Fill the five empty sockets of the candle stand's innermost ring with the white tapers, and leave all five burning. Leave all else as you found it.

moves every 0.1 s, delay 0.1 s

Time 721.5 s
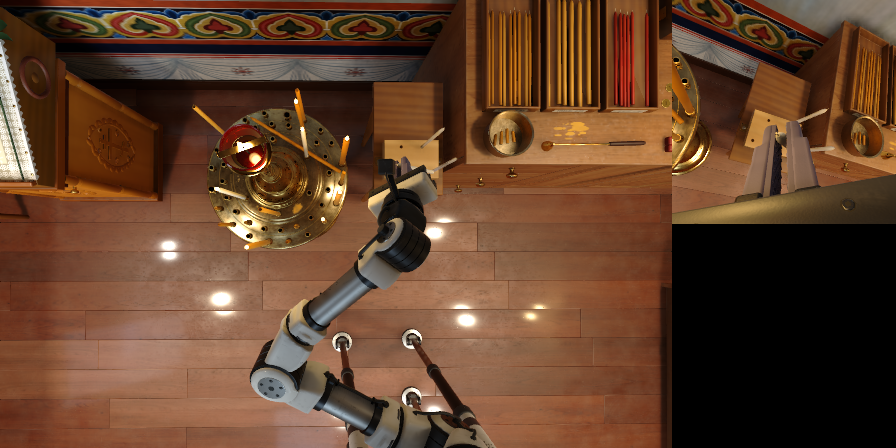C592 R537688277515575565576450541007e477688178

R472482467495484479500
R470484470493486478500
R469487473493489477500
R467490477494491477500
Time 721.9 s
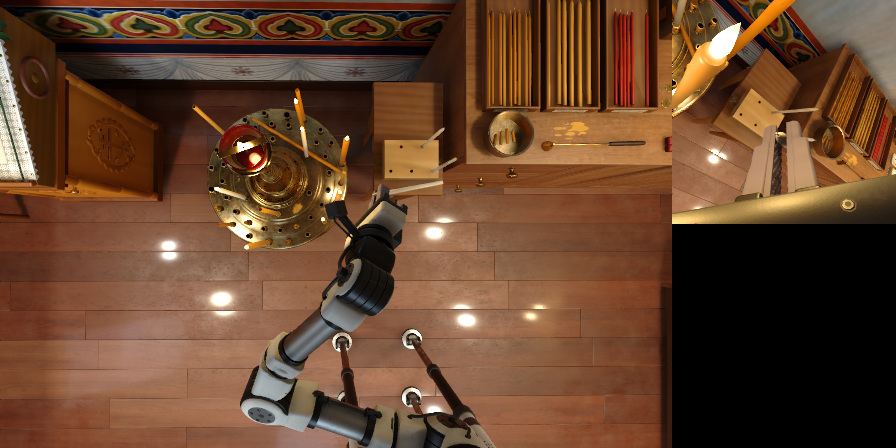C592 R524679262524574563542434562007e472694163

R469492483495493479500
R472494489496495482500
R478496494498496486500
R484497498499498489500
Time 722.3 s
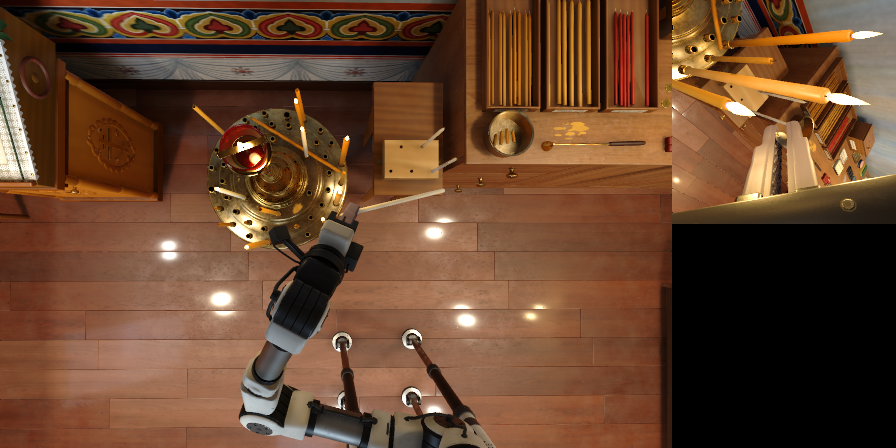C592 R511676255539569561516429569007e471700156

R492498500499499494500
R497499500
R500500500
hold
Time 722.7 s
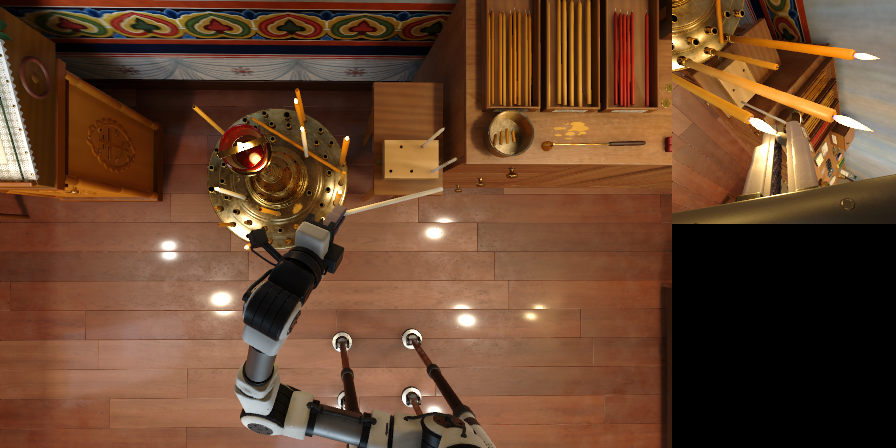C592 R508675255543566561510429570007e471701156

hold
Re498494493
Re496483485
Re495477478
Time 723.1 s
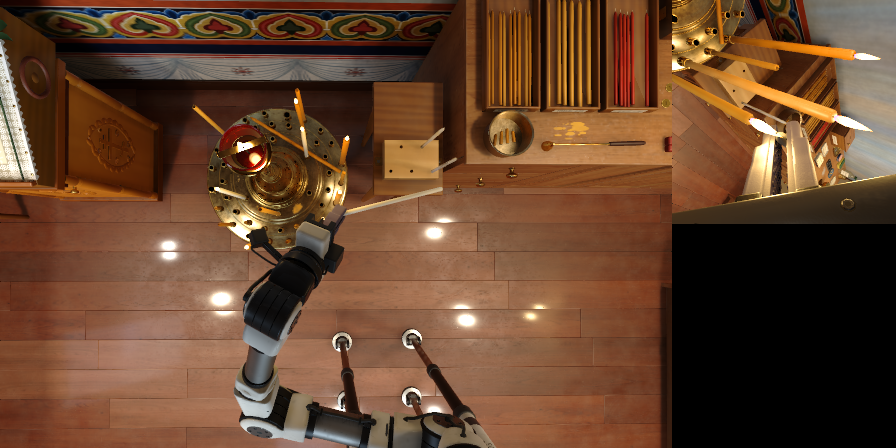C592 R508675255543566561510429570007e470698153

Re497481484
hold
R500500500
hold
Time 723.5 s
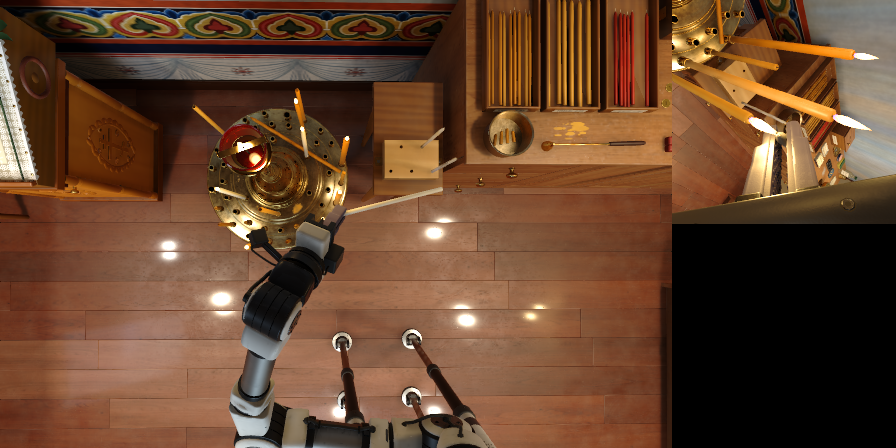C592 R508675255543566561510429570007e469693149

hold
hold
hold
hold
hold
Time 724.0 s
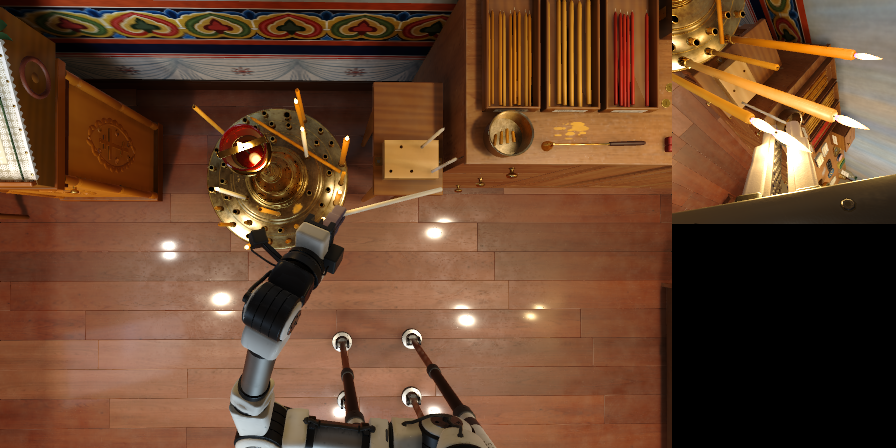C592 R508675255543566561510429570007e469693149

hold
R504495493497504504500
R505489486495508508500
R499484482493510514500
R491481481492512519500
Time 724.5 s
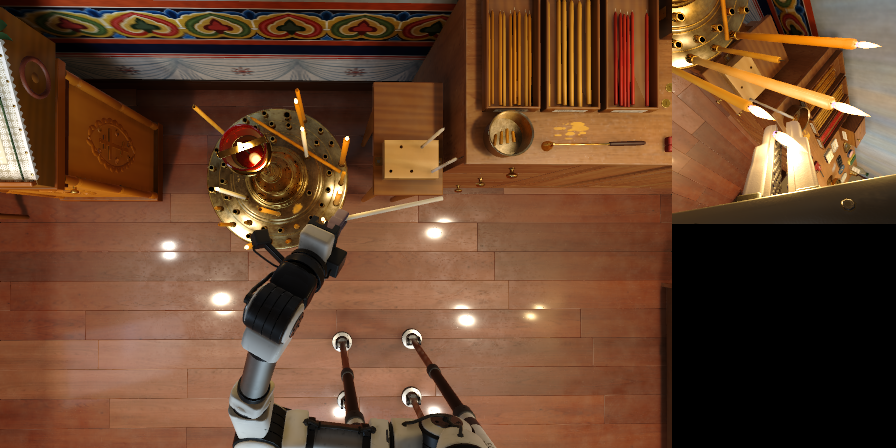C592 R509672251542572555521434572007e469685150

R482480483493513522500
R475480487495513523500
R470482492497514523500e509460495
R469483496499515523500e509463493
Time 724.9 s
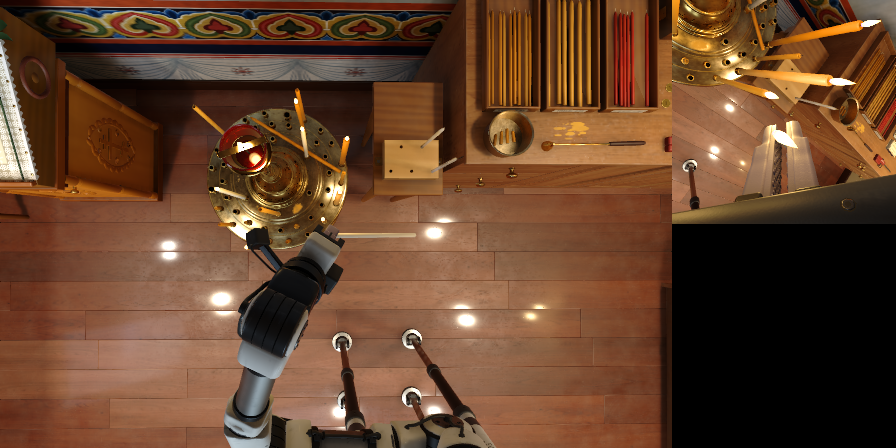C592 R501664244525588542554452569007e472668151

R469485501502516522500e507476498
R471487508503517521500e506485504
R475490515504517520500
R480492521506517520500
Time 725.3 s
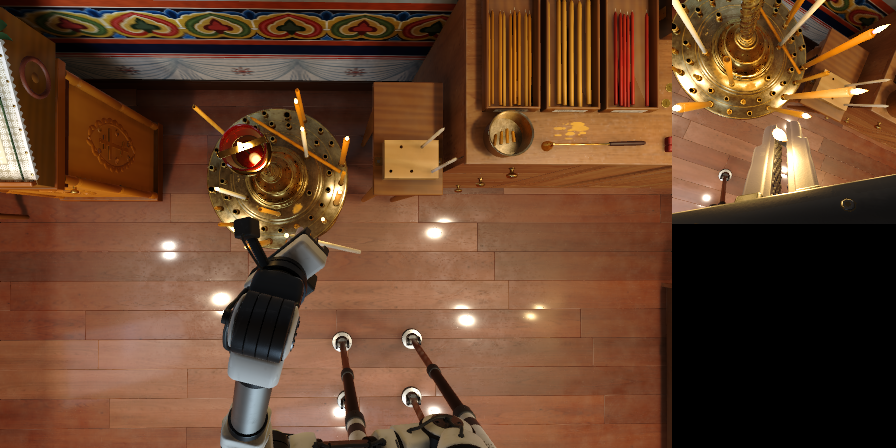C592 R488658246506591540581472552007e475660152

R488497527509518519500
R496502532510518518500
R505512536511518516500
R513522536512519513500
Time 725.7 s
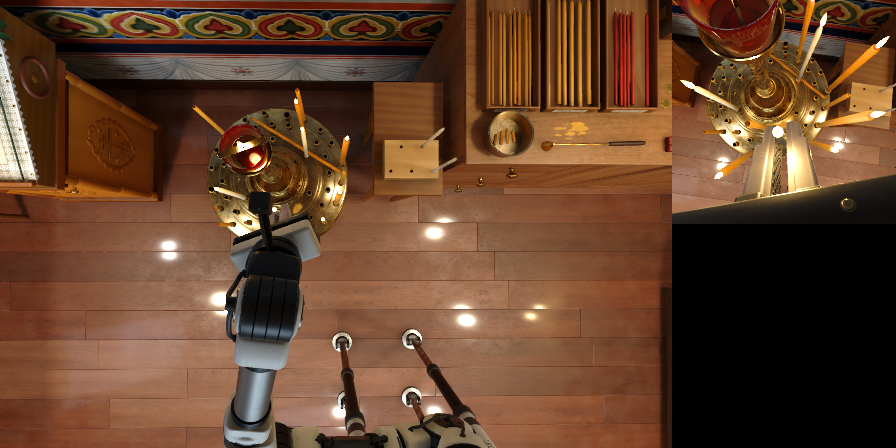C592 R484657258494585552596492526007e475662156

R517529530511517508500
R517531520508513503500
R512528510504508501500
R505522503
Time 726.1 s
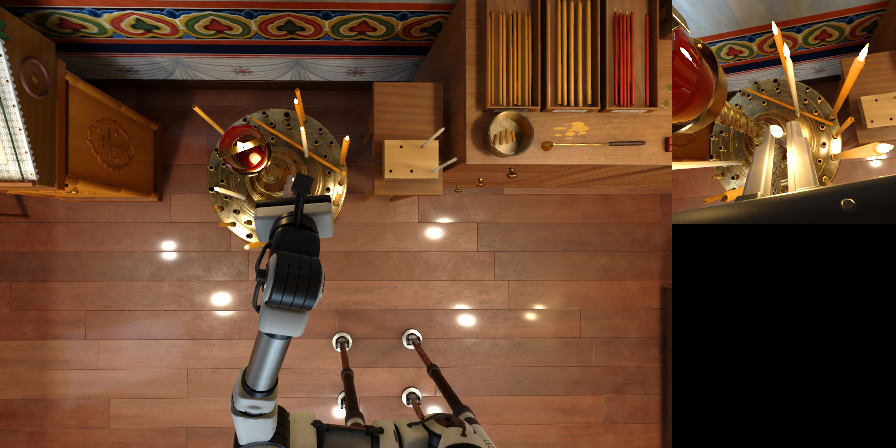C592 R490668269497577563600500505007e473672157

R501512500
hold
R500501500
hold
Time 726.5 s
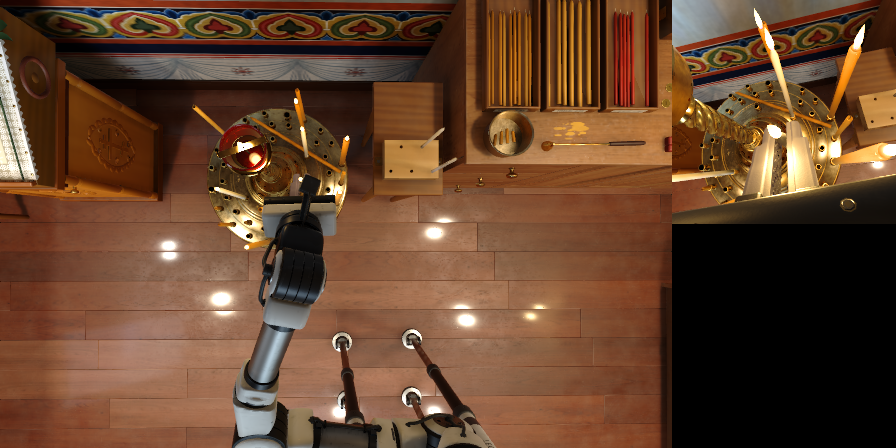C592 R491674269498577564600500502007e472676157

hold
R501503501
R502505502
R502506501
R501505500
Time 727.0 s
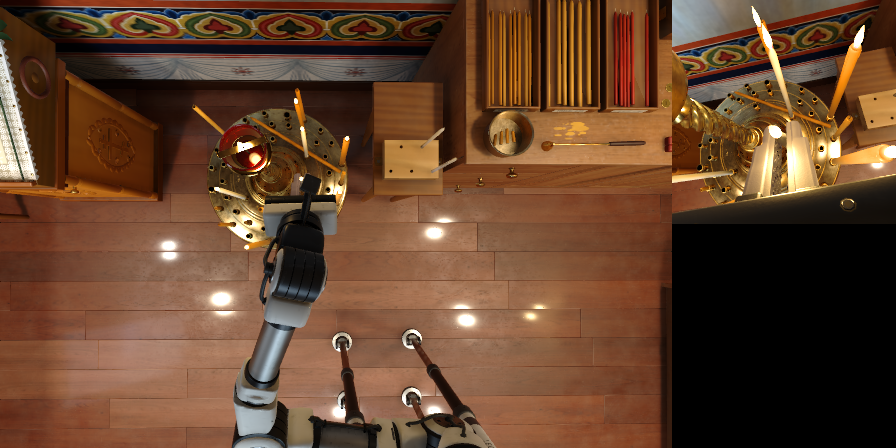C592 R491675270498577564600500503007e472677157

R500504500
R500504500
R500504500
R500504500
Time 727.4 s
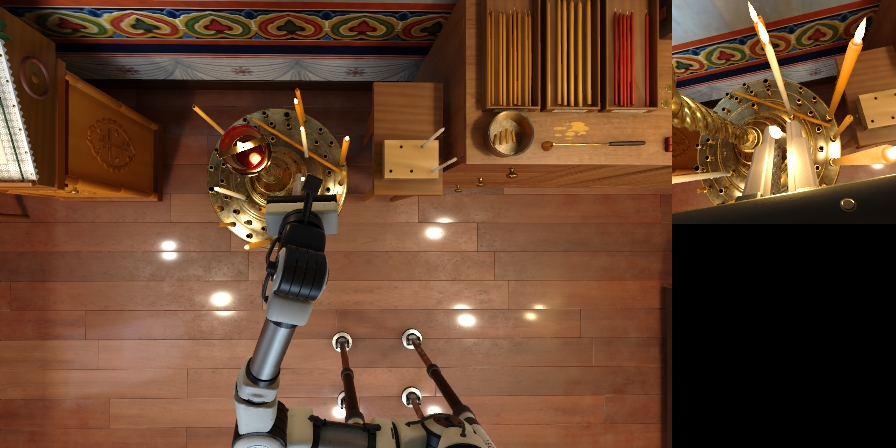C592 R491677270498577564600500503007e471678156

R500503500
hold
hold
hold
